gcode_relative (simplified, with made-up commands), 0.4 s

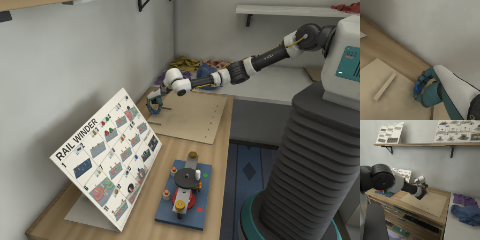R 425 -700 33, 0 0 -100, 51 -86 0, 14, tips 16 32 124, 24 61 125, 6 61 125, -10 40 63, -21 39 57. Base. Camera 1021 155 642, -56 -62 -54, -74 67 0

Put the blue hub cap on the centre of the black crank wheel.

G91 G1 X-0.2 Y0.2 Z69.9 A0.0 B0.0 C0.0 S0.0
M100 (thumb) -0.5 1.0 0.4
M100 (index) -0.1 -1.0 0.0
M100 (middle) -0.1 -0.7 -0.9
M100 (ring) 0.1 -0.1 -2.8
M100 (little) -0.6 0.1 -2.6
